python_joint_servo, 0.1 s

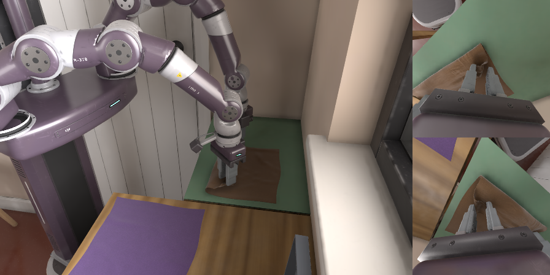R joints -34 65 10 57 0 48 -29, 503 106 796, -1 0 -100, -89 46 1, 25. L joints 12 39 28 90 0 22 -40, 449 273 797, 1 0 -100, 46 89 0, 25. Torso joints 682. Base. Camera 803 -486 1371, -44 71 -55, 86 50 -3
right.servo_j([-0.585, 1.143, 0.175, 0.988, 0.009, 0.838, -0.514])
right.gripper.move(0.025)
left.servo_j([0.212, 0.676, 0.496, 1.577, 0.002, 0.385, -0.690])
left.gripper.move(0.025)
torso.move(0.682)
base.move(0.000, 0.000, 0.000)

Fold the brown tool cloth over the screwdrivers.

right.servo_j([-0.571, 1.118, 0.161, 0.986, 0.013, 0.862, -0.530])
right.gripper.move(0.038)
left.servo_j([0.228, 0.649, 0.468, 1.573, 0.004, 0.445, -0.708])
left.gripper.move(0.036)
